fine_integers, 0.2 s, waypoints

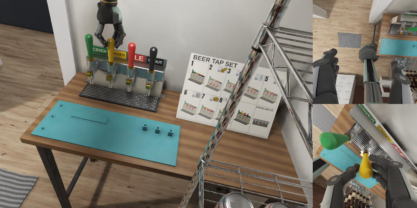R 646 -274 279, -2 0 -100, 74 -67 -1, 26, tips 0 -21 145, 23 18 146, 0 23 147, -23 18 146. L 537 145 543, 0 0 -100, 0 -100 0, 126, tips 0 76 145, 23 -74 147, 0 -74 147, -23 -74 147. Base. Camera -111 -552 671, 75 5 -66, 17 -98 12
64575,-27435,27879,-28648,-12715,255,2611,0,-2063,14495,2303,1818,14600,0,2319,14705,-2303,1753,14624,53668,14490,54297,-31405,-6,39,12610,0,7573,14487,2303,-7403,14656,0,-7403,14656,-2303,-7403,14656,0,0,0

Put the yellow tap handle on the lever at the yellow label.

64600,-27478,27779,-28588,-12834,266,1084,0,-1913,14445,2303,1844,14606,0,2069,14655,-2303,1829,14623,53669,14491,54292,-31405,-7,50,12610,0,7573,14487,2303,-7403,14656,0,-7403,14656,-2303,-7403,14656,6,6,2
